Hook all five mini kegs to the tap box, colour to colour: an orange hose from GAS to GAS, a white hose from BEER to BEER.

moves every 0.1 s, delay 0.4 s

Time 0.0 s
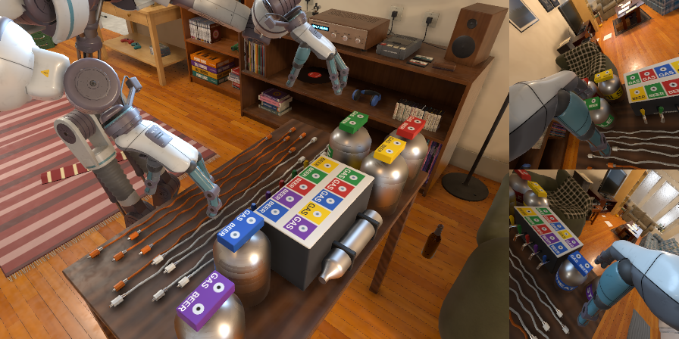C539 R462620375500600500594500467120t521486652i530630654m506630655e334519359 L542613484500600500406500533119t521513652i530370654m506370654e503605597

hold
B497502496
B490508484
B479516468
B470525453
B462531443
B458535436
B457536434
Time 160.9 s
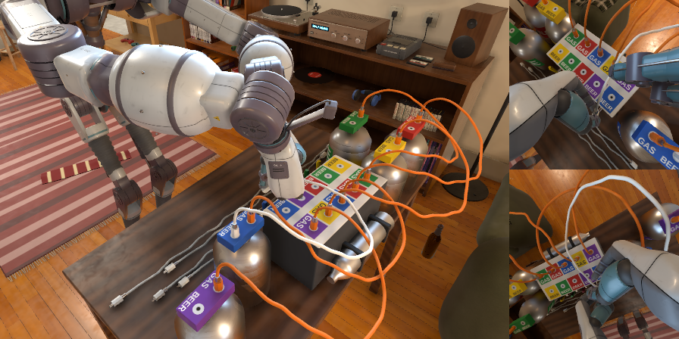C539 R522616392527553580501583444009t521537653i523579655m509554593e404564417 L508644411461584461421448467000t520457652i524428654m509444578e501600537

R456493484486492489500 L502496498498499489500e503494503
R456498488486492489500 L503496499498499488500
R458502492486492489500 L503497499498499488500
R457505492486492489500 L503497498498500487500
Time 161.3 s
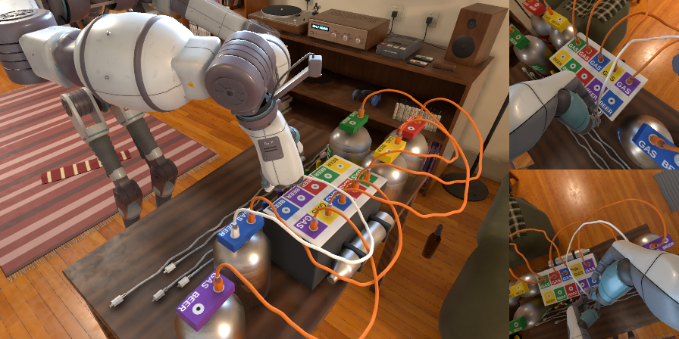C539 R513605382527566570517569429009t521537653i523579655m509554593e383557405 L509643411470586460417456467001t521457652i524428654m509444578e502598537

R456507493486492490500 L502498497498500487500
R455509493486492490500e435507492 L502499497498499487500
R455510494486492489500e433507496 L503500498498499488500
R454511494486492489500 L503501499498499488500
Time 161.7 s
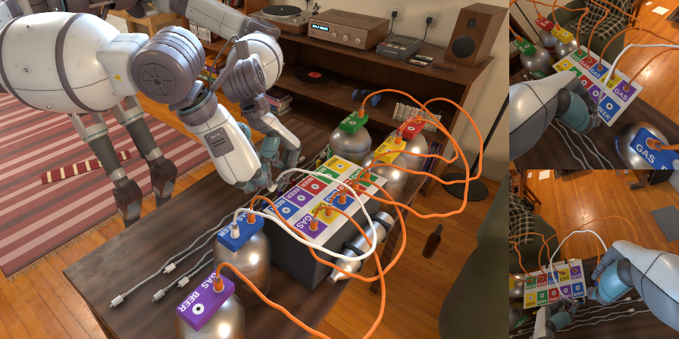C539 R495605377530575558535548420009t521537653i523579655m509554593e354559396 L511642410486589456410470467001t521457652i524428654m509444578e502597538

R455513495487493491500 L502501499498499489500
R457513496489494492500 L502503499499499491500
R463512496492495493500 L502502499499499492500
R469511496494496495500 L502501499499500493500e500498499
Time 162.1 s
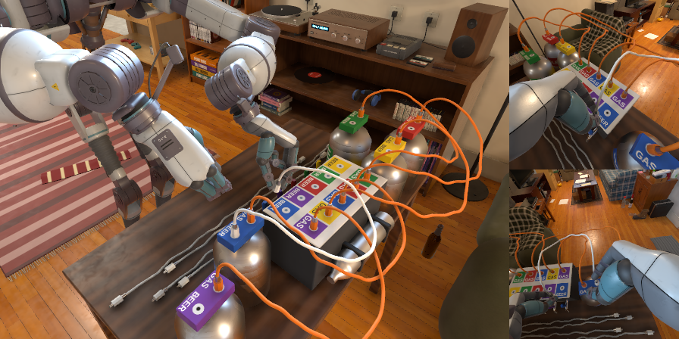C539 R477609374536582545549524416009t521537653i523579655m509554593e326562394 L513641409502589454407485468001t521457652i524428654m509444578e502597538

R477508497495497496500 L501501499499500495500
R483506499497498497500 L502501499499500497500
R490504499499499499500 L500502500500500498500
hold
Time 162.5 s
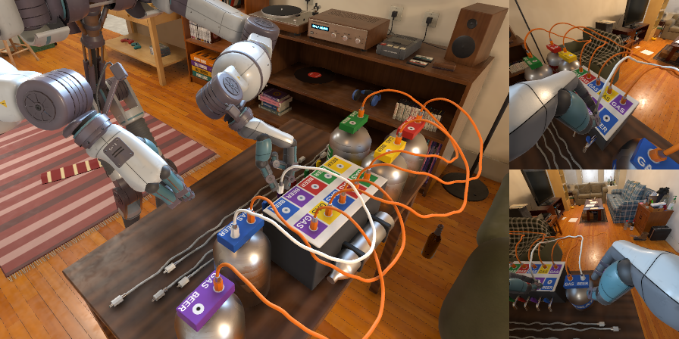C539 R460614372542584535558505418009t521537653i523579655m509554593e307566397 L514642408514587452406497467001t521457652i524428654m509444578e502597537

hold
R501500500500500500500
L500500500
hold
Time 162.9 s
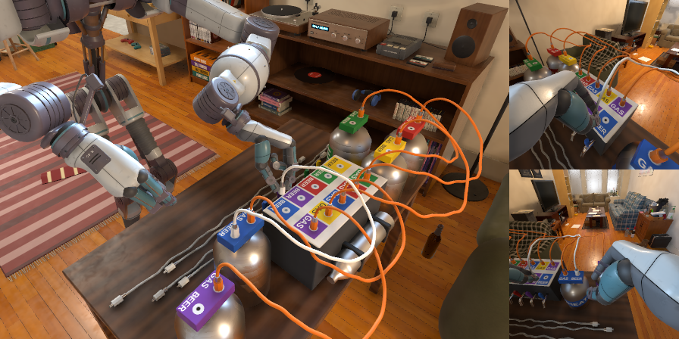C539 R454616371544584532560500420009t521537653i523579655m509554593e301567399 L515642408518586451406501467001t521457652i524428654m509444578e502597537

L500500498t508467486i506531485
L501503491499500500500t508464484i507534483
R500501500 L502505483498500500500t508463483i507535482
L503507482498500500500
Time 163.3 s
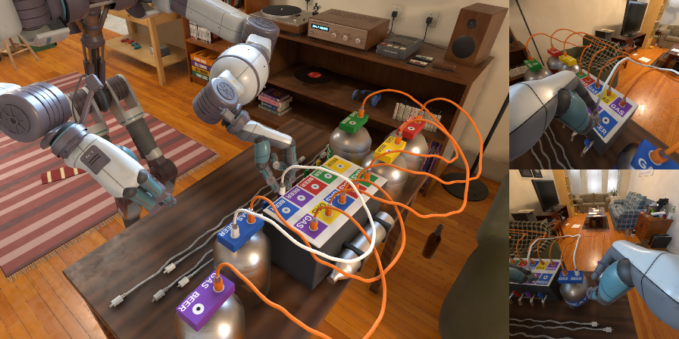C539 R454616371544584532560500420009t521537653i523579655m509554593e301567399 L515642408518586451406501467001t521457652i524428654m509444578e502597537

L503507485498500500500
L503507492e498500495
Re499497500 L503505498499500500500
L503502501
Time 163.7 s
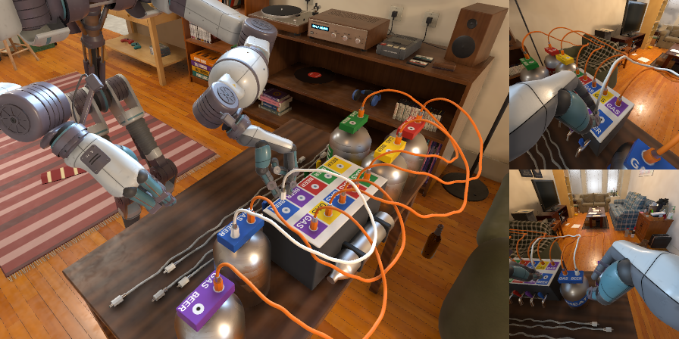C539 R454616371544584532560500420009t521537653i523579655m509554593e301567399 L515644403517585450406500467000t521457652i524428654m509444578e499598533

L501501501
hold
hold
hold
